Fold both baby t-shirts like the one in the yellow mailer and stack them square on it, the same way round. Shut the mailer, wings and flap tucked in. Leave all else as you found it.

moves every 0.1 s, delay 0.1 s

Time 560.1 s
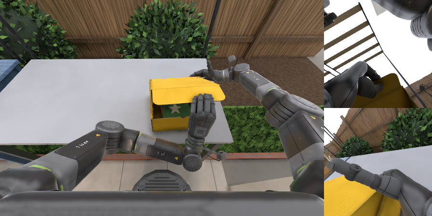C555 R545625381418544464467515593076t623505534i520596625m504596625r488596621l468597606e596580301 L540586322520483597499598518000t516461623i521449626m504449625r488450622l472448610e453607294 E500554

Ri503498500m501493499r498499502l504498501 L497506506502497499500e501507492
Ri498495502m500490501r497496502l501496502 L497506506e501507492
Ri494493502m497489501r498493500l499495502 L497506506501498499500e501506492
Ri493494502m496489501r499494500l500495502 L497507506501498500500t499474488m500507496r502510494e501506492
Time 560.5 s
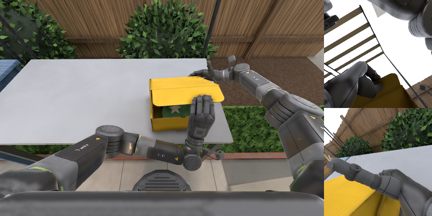C555 R545625380418544464467516593079t623505534i525599624m506599624r487599623l471597606e595580301 L540588322519480596499598521000t516461623i521449626m505449626r488450622l472448610e452609291 E500554

Ri493492502m496489501r500497499l500496502 L498507507501498500500e501506493
Ri494491501m498489501r502498499l499499501 L498507508e502506493
Ri497491501m500490501r504499498l498502499 L498507507500499499500e502506493
Ri501496500m502490500r505500498l497505498 L498506506t500473487i498517492r501509495l501502499e502506492
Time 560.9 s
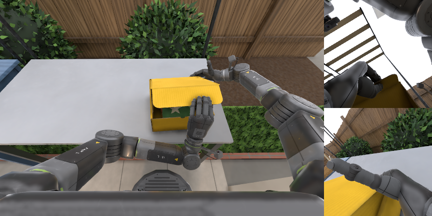C555 R545624381418544464467515593075t623505534i517596626m501596626r486596622l470593608e595580302 L540591323518478596498597522000t515462624i521450625m505449625r488450622l473450609e452612288 E500554

Ri506499500m505492500r504501499 L498506506e502506492
Ri507502499m506493499r500501501l497504498 L498504505e502506492
Ri507502499m506494499r498501501l502502499 L498504505e501506493
Ri506501499m503494499r497500501l505500500 L498504504e502505493
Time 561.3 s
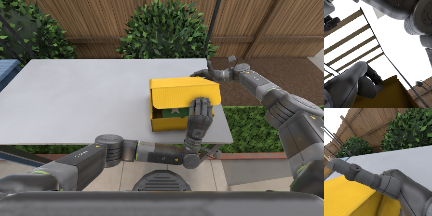C555 R545625381418544464467516593076t623505534i522596625m505596626r490596620l467597606e596580301 L540593324518478596498597523000t514463624i521451625m505449625r488449622l473451609e452615285 E500554

Ri502499500m500494499r497500501 L498503504t501471487i498515493r502510494l500501500
Ri497497501m497493500r497499501
Ri493495502m494492500r497498501
Ri493494502m494491501r499497501
